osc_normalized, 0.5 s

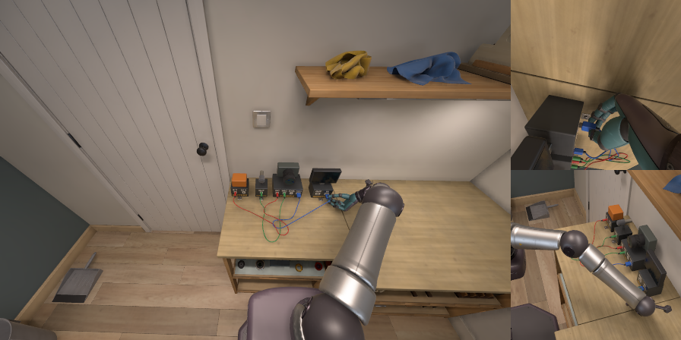R 615 -243 42, 39 90 -18, -21 -10 -97, 5, tips 13 36 124, 23 56 126, 6 56 125, -10 43 56, -22 42 51. Base. Camera 24 154 801, 73 2 -68, 3 -100 0

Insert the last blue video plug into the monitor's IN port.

[0.050, 0.008, 0.013, 0.005, 0.026, 0.000, 1.00, 0.002, 0.035, -0.016, -0.002, -0.020, -0.011, 0.001, -0.017, -0.007, 0.000, 0.000, 0.000, 0.000, 0.000, 0.000, 0.000, 0.000, 0.000]
